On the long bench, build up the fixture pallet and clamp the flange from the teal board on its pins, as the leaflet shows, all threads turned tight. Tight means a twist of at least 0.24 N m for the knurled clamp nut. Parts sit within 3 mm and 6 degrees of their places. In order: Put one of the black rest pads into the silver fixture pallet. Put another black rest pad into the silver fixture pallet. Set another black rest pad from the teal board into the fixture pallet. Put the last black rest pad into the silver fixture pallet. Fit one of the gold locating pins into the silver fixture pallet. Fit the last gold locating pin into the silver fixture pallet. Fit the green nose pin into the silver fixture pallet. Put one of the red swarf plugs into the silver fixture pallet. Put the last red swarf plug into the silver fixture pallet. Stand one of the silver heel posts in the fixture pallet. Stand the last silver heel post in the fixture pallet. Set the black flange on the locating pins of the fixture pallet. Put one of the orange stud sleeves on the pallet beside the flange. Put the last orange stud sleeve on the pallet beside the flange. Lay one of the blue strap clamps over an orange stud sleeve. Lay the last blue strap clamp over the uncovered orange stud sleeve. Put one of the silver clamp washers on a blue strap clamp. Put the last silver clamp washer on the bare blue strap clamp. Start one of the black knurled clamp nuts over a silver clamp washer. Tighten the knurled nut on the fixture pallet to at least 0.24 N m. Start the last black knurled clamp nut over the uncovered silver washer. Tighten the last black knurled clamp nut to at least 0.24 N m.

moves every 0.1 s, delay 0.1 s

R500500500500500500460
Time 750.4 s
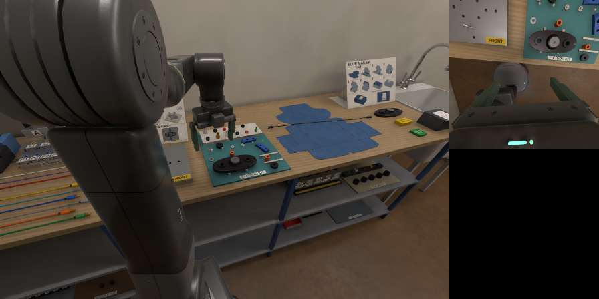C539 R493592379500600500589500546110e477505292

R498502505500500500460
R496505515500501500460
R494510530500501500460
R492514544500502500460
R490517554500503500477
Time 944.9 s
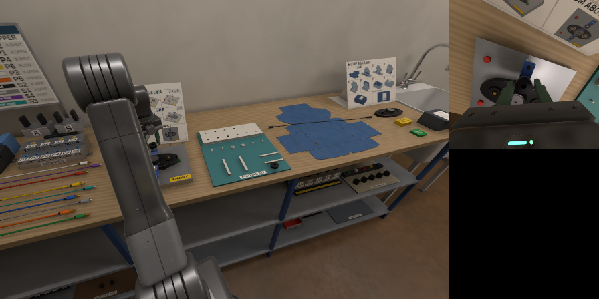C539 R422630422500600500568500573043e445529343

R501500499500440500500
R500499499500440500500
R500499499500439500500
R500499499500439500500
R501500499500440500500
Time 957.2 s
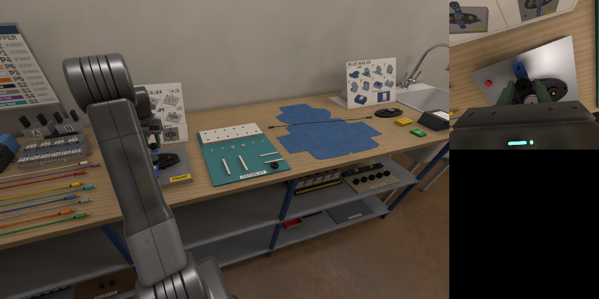C539 R422631422500600500599500515042e445530343

R500499499500439500500
R501499499500440500500
R501499499500440500500
R500499499500439500500
R500500500500439500500
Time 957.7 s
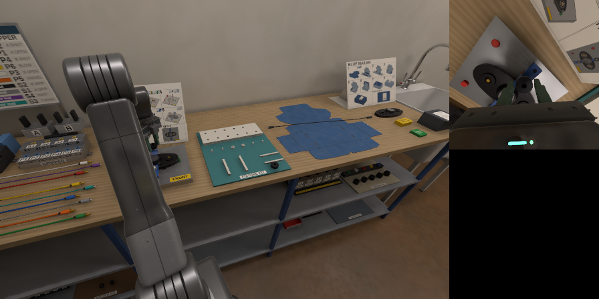C539 R422631422500600500529500596042e445529343

R500500499500440500500
R501499499500440500500
R501499499500440500500
R500499499500440500500
R500499499500439500500
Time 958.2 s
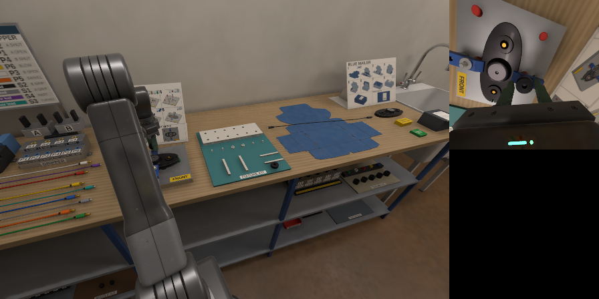C539 R422631422500600500420500560042e445530343

R500499499500439500500
R501499499500444501482
R500499499500465501500
R501499499500487500500
hold
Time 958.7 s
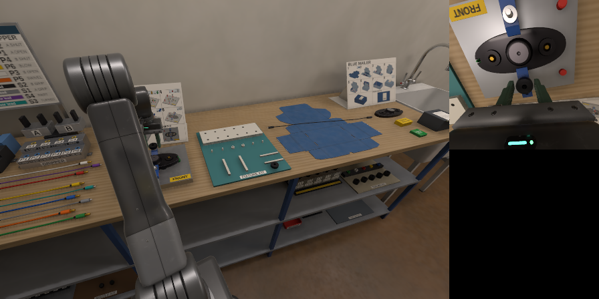C539 R422631422500600500402500478042e445530343

hold
hold
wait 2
R501500499500525500500
R501500499500550500500
R501500499500560500500
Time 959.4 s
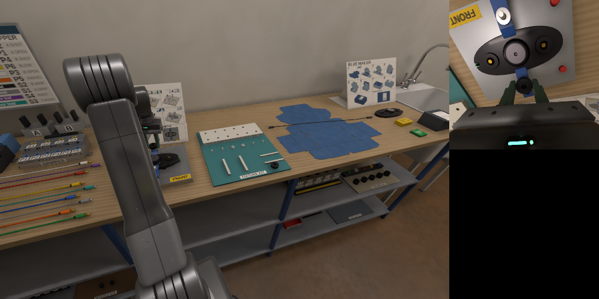C539 R422631422500600500401500511035e445530343

R501500499500560500500
R501500499500560500500
R501500499500561500500
R501500499500561500500
R501500499500561500500
